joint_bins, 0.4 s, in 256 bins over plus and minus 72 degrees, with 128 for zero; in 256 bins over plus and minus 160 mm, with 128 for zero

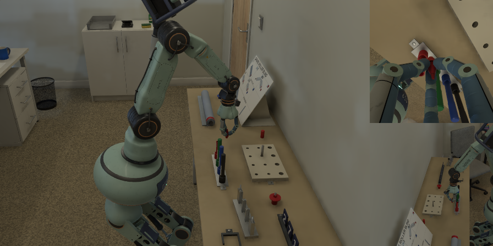R joints -37 6 125 -10 41 95, 283 217 917, 1 1 -100, 62 -78 0, 7, tips 0 -11 146, 11 6 146, -10 5 146. Torso joints 207. Base. Camera 484 -1245 1793, -23 84 -49, 97 26 -1

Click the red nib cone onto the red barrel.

128 119 140 127 125 129 24 128 128 128 128 128 128 128 128 128 128 128 128 128
